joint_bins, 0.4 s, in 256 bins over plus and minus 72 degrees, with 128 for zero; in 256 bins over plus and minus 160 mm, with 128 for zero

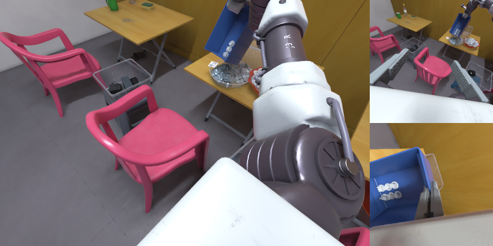R joints 115 57 -122 30 -53 -25 53, 536 -859 841, 21 -83 -52, -8 -55 83, 2. L joints 85 52 -36 135 -65 3 -68, 463 61 952, 46 -81 -36, -89 -43 -15, 104. Torso joints 410. Camera 108 -56 1116, 44 -45 -78, -71 -70 0

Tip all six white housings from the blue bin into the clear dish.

130 134 123 145 133 113 133 0 128 128 128 128 128 128 128 255 128
